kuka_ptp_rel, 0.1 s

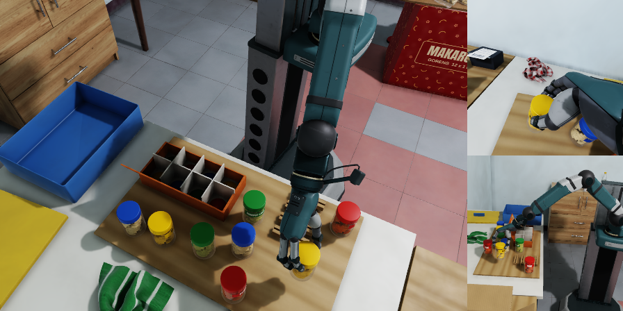R joints 67 42 87 5 39, 365 -644 922, 45 -9 -89, -13 -99 4, 47, tips 15 16 124, 22 78 125, 4 79 125. Torso joints 578. Base. Camera 429 -975 1632, -37 49 -79, 79 61 0

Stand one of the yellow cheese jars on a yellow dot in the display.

PTP_REL {A1 1.24, A2 -2.93, A3 3.24, A4 -0.42, A5 0.07}
GRIP(32.1)
